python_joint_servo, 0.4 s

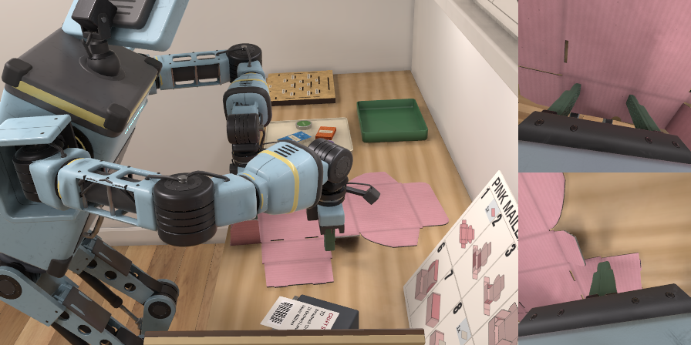R joints 122 33 -97 79 -84 81 -139, 598 -188 49, -1 9 -100, 8 -99 -9, 0. L joints 120 20 -100 111 85 -81 98, 417 32 15, 1 0 -100, 10 -100 0, 83. Torso joints 354. Base. Camera 576 -1161 764, -10 87 -48, 99 7 -8
right.servo_j([2.123, 0.571, -1.686, 1.383, -1.470, 1.412, -2.421])
right.gripper.move(0.000)
left.servo_j([2.089, 0.341, -1.745, 1.939, 1.480, -1.410, 1.703])
left.gripper.move(0.083)
torso.move(0.354)
base.move(0.000, 0.000, 0.000)

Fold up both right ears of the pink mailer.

right.servo_j([2.097, 0.481, -1.670, 1.186, -1.459, 1.413, -2.529])
left.servo_j([2.068, 0.339, -1.765, 1.928, 1.459, -1.393, 1.699])
left.gripper.move(0.080)
base.move(0.000, 0.000, 0.001)
